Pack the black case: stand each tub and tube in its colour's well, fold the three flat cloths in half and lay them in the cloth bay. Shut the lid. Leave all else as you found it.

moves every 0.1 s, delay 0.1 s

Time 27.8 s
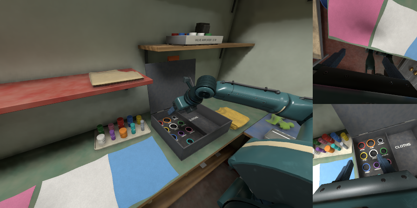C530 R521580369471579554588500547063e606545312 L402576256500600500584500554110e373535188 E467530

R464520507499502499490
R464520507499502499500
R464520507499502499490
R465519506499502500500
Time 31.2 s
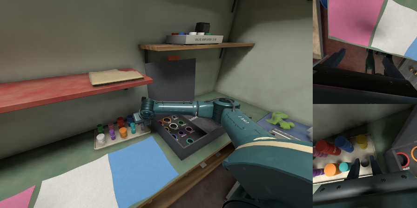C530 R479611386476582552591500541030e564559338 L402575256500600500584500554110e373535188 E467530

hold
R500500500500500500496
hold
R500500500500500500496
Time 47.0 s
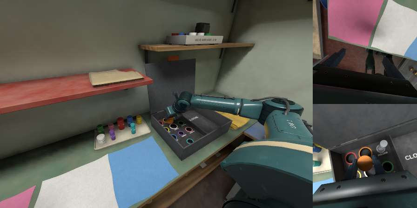C530 R521606394476582552591500541041e595552322 L402576256500600500584500554110e373535188 E467530

hold
R498500502
R497500505
R496501509e493498506
R494502513
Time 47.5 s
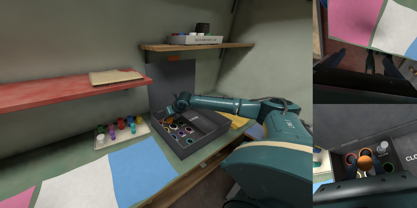C530 R520606396476582552591500541041e594552324 L402576256500600500584500554110e373535188 E467530

R494502515
R494503514
R495504511
R496506508
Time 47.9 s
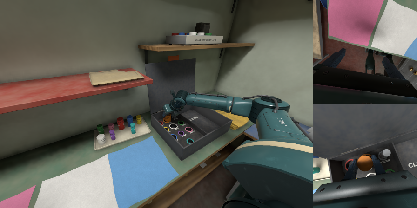C530 R518608402476582552591500541041e589553327 L402576256500600500584500554110e373535188 E467530

R498507504
R500508501
R501509500
R501512499
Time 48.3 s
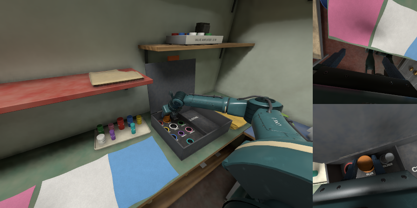C529 R517610404476582553591500541041e588554328 L402576256500600500584500554110e373535188 E467530

R501513500
R500514501
R499513502
R498510503
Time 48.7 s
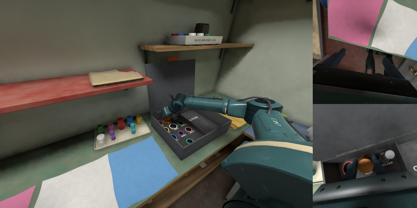C529 R518613403476582552591500542042e588555328 L402576256500600500584500554110e373535189 E467530

hold
hold
R497503503
R497501503
R498497502
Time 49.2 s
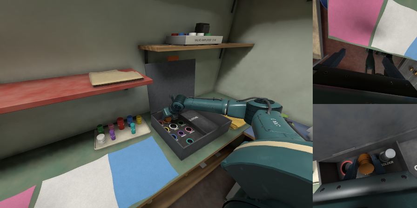C529 R518614403477582552591500541041e588555328 L402576256500600500584500554110e373535188 E467530

R498493501
R501490498
R503487497
R504487495
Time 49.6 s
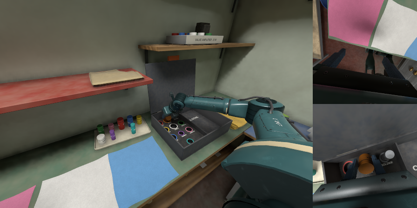C530 R518610402476582552591500541041e590554327 L402576256500600500584500554110e373535188 E467530

R505488492499500499500
R508491486497500498500
R511493482495500498500
R513495478493500497500
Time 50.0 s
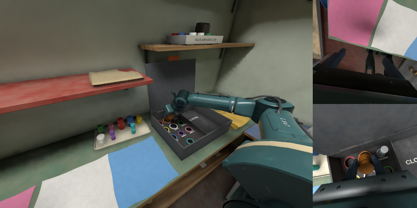C530 R522606396478584549591500541041e593552324 L402576256500600500584500554110e373535188 E467530

R514498475491500496500
R514500476489500495500
R513501479487500494500
R512503482486500493500
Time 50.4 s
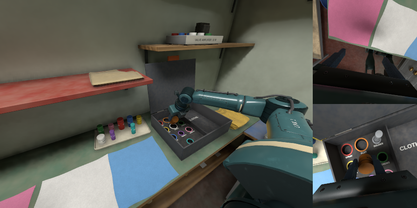C530 R528605386484592535591500541041e596550322 L402576256500600500584500554110e373535188 E467530

R510503483486500493500
R510502483486500493500
R510502484486500494500
R509503485486500494500
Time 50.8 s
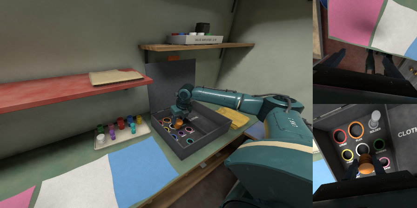C530 R532607378493599514591500542041e594550324 L402576256500600500584500554110e373535188 E467530

R509504486487500494500
R507504488490500495500
R505505492493500496500
R503505496
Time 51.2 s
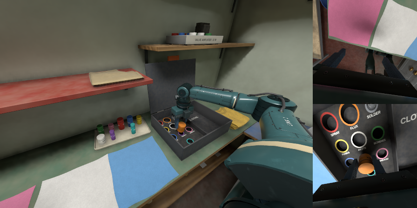C530 R535609373501600498591500542041e592551326 L402576256500600500584500554110e373535188 E467530

R501504498
hold
hold
R500500500499500500500
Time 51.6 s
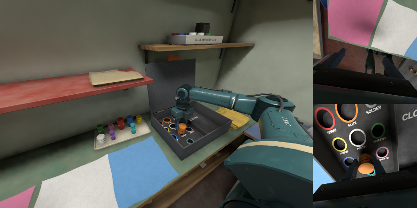C530 R535610373501600498591500542041e592551325 L402576256500600500584500554110e373535188 E467530

hold
hold
R500501500
R500502500
R500504501
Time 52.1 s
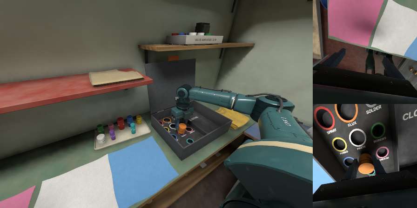C530 R535610373501600497591500542041e592551326 L402576256500600500584500554110e373535188 E467530

R499505501
R499504500
R500503500
hold
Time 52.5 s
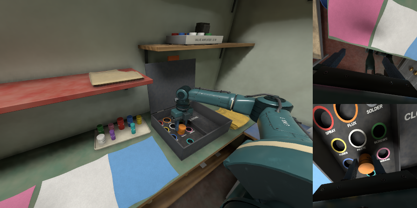C530 R535612373501600497591500542041e591552326 L402576256500600500584500554110e373535188 E467530

hold
hold
R500501500500500500516
hold
hold
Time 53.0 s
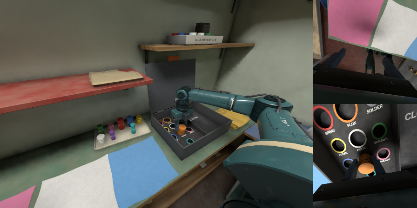C530 R535612373501600497591500542047e591552326 L402576256500600500584500554110e373535188 E467530

hold
hold
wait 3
R500499499502500501500
R500499499505500502500
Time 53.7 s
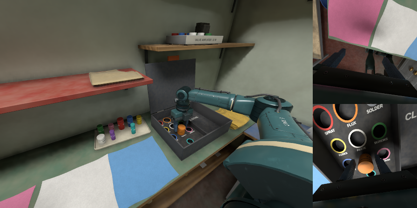C530 R535612373501600497591500542057e592552325 L402576256500600500584500554110e373535188 E467530

R500499499508500504500
R500499500511500505500
R501498499513500506500
R500497499514500507500
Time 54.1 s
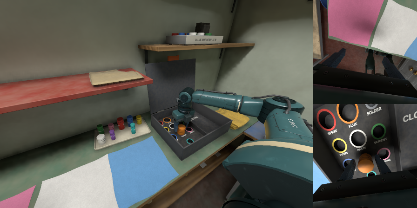C530 R535612373495599511591500542057e598550320 L402576256500600500584500554110e373535188 E467530

R500497499514500507500
R500498499514500507500
R501498498514500507500
R501497498513500507500
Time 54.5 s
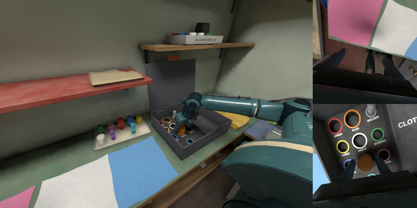C530 R535611372486594532591500541057e606548312 L402576256500600500584500554110e373535188 E467530

R500496498513500506500
R500497498512500506500
R500497499509500505500
R500498499505500503500
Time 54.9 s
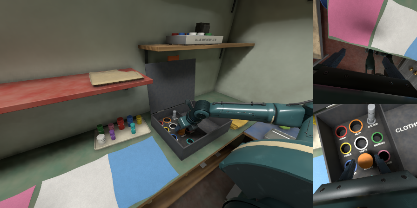C530 R536609372478584549591500541057e611545306 L402576256500600500584500554110e373535188 E467530

R500500500503500501500
hold
R500500500
hold
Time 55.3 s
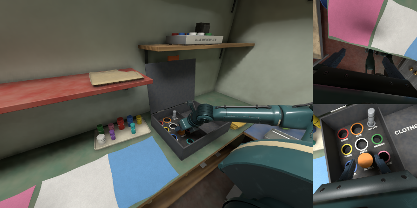C530 R536609371476582553591500541057e611545305 L402576256500600500584500554110e373535188 E467530

hold
R500500501
R500501502
R500502503
R500503504
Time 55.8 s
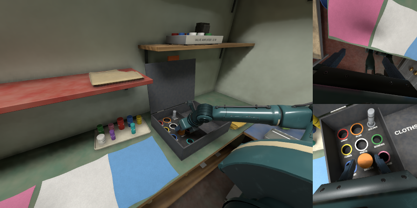C530 R536609372476582553591500541057e611545305 L402576256500600500584500554110e373535188 E467530

R499502503
R499502502
hold
hold
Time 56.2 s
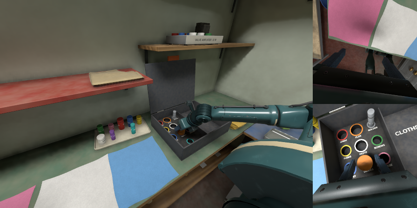C530 R535610373476582553591500541057e610545306 L402576256500600500584500554110e373535188 E467530

hold
R500500500500500500494
hold
R500500500500500500494
R500500500500500500494
hold
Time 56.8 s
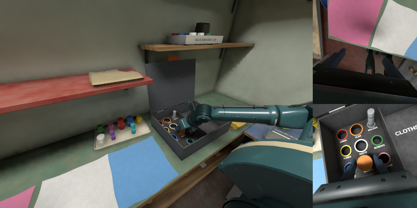C530 R535610373476582553591500541046e610545306 L402576256500600500584500554110e373535188 E467530

R500500500500500500494
hold
R500500500500500500494
hold
R500500500500500500494
hold
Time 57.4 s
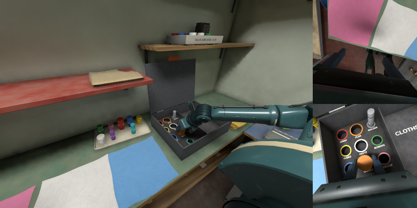C530 R535610373476582553591500541041e610546306 L402576256500600500584500554110e373535188 E467530

hold
R500498500
R500496501
R499494502
R497494505
R493494510
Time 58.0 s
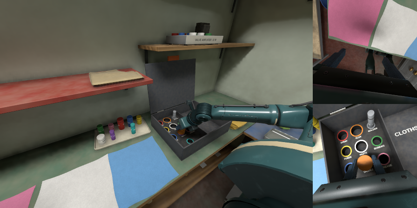C530 R535608374476582553591500541041e610546307 L402576256500600500584500554110e373535188 E467530

R490495514
R486497519
R484499523
R483500524
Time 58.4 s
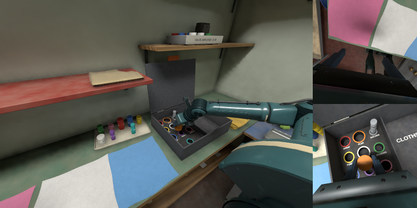C530 R530607381476582552591500541041e605549314 L402576256500600500584500554110e373535188 E467530

R484499524e483504519
R485499521
R487499518
R492501512
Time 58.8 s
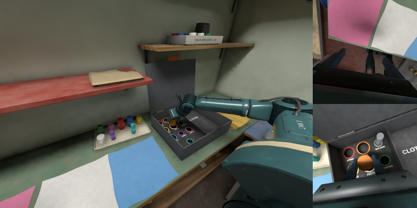C530 R523607391476582552591500541041e597551321 L402576256500600500584500554110e373535188 E467530

R495500507
R498499503
hold
R500500500
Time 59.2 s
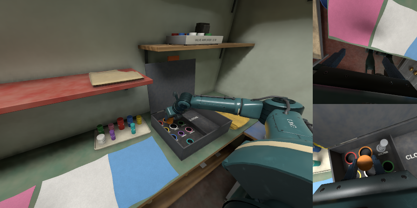C530 R522607394476582552591500541041e596551322 L402576256500600500584500554110e373535188 E467530

R500500500
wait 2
R499500502
R498501504
R496501507
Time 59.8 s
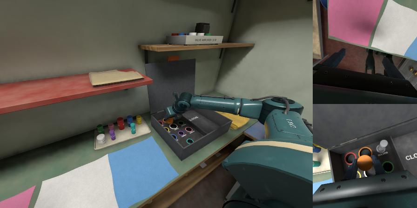C530 R521607395476582552591500541041e595552323 L402576256500600500584500554110e373535188 E467530

R495502511
R494502513
R495502513
R495502512
